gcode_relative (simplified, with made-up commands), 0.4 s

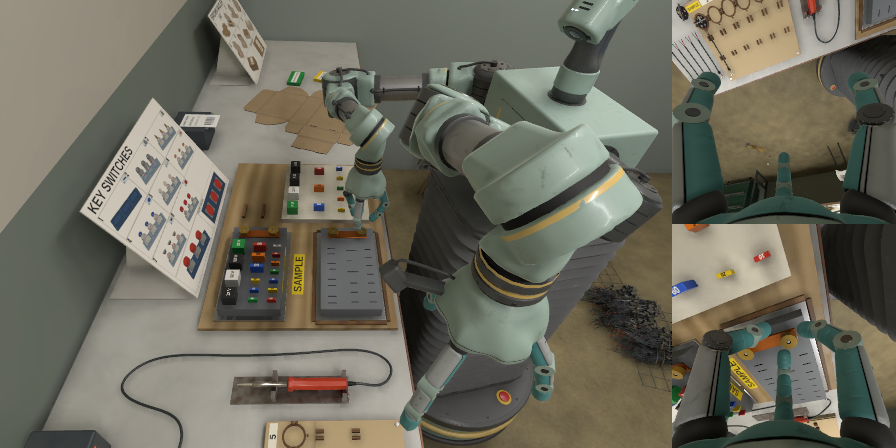R 383 -71 86, 0 0 -100, -49 87 0, 35, tips 0 -26 147, 22 13 147, -22 13 147. L 430 439 353, 0 0 -100, 0 -100 0, 142, tips 0 82 147, 71 -41 147, -71 -41 147. Base. Camera 617 605 754, -17 -69 -70, -98 21 4

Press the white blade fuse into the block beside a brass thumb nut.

T1 G91 G1 X-18.5 Y-94.7 Z-0.2 A0.1 B-0.1 C-13.8 S35.3
T2 G91 G1 X-0.1 Y-0.8 Z0.3
